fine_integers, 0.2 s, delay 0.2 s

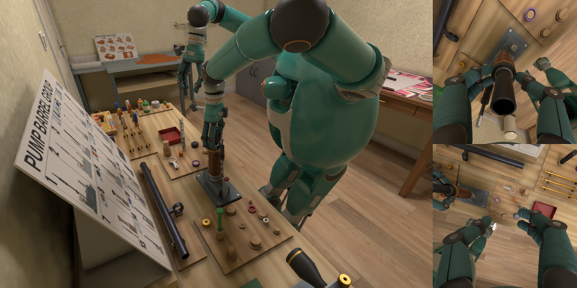R 445 -109 333, 21 15 -97, 57 -82 0, 45, tips 0 -32 146, 12 30 147, -12 30 147. L 400 91 203, 1 0 -100, -62 -78 0, 36, tips 0 26 145, 12 -27 146, -12 -26 146. Base. Camera 542 733 617, -19 -82 -54, -97 23 -1
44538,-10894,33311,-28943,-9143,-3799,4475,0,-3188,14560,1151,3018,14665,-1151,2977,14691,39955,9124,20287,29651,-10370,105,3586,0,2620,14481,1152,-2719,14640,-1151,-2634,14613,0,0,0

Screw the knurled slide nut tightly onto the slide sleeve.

44544,-10884,33307,-28944,-9141,-3796,4503,0,-3264,14545,1152,2979,14624,-1151,2990,14670,40010,9268,20280,22824,-21669,82,2014,0,1220,14081,1151,-1419,14340,-1152,-1534,14313,-15,3,2
